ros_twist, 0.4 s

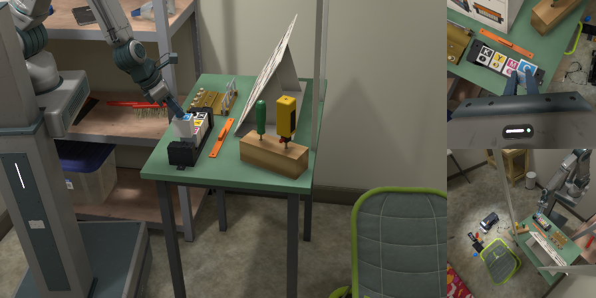R -100 -474 156, 16 -48 -86, -95 -33 0, 16. Base. Camera -1382 -698 856, 84 7 -54, 4 -100 -6

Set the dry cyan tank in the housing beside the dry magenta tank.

twist: {linear: {x: 0.003, y: -0.003, z: -0.081}, angular: {x: 0.03, y: 0.00, z: -0.02}}
gripper: {position: 0.010}
cmd_vel: {linear: {x: 0.000, y: 0.000}, angular: {z: 0.000}}
